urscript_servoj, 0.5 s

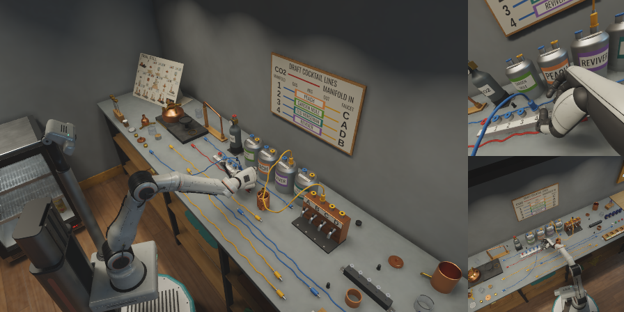R joints -16 25 98 86 36 -56, 710 389 873, -4 83 -56, 100 7 3, 18, tips 25 39 155, 24 95 157, 9 62 105, -14 57 94, -30 56 84. Torso joints 298. Base. Camera 446 -939 2029, 13 78 -61, 98 -21 -6
servoj([-0.2851, 0.4352, 1.7154, 1.5092, 0.6303, -0.9772])
rq_move(221)
set_thumb([0.025, 0.039, 0.155])
set_index([0.024, 0.095, 0.157])
set_middle([0.009, 0.062, 0.105])
set_ring([-0.014, 0.057, 0.094])
set_little([-0.030, 0.056, 0.084])
set_torso([0.298])
set_base([0.000, 0.000, 0.0000])

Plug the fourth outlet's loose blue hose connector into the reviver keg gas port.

servoj([-0.3495, 0.2402, 1.8326, 1.0240, 0.5070, -0.1556])
rq_move(222)
set_thumb([0.024, 0.038, 0.154])
set_index([0.024, 0.095, 0.156])
set_middle([0.009, 0.061, 0.105])
set_ring([-0.014, 0.057, 0.093])
set_little([-0.030, 0.055, 0.085])
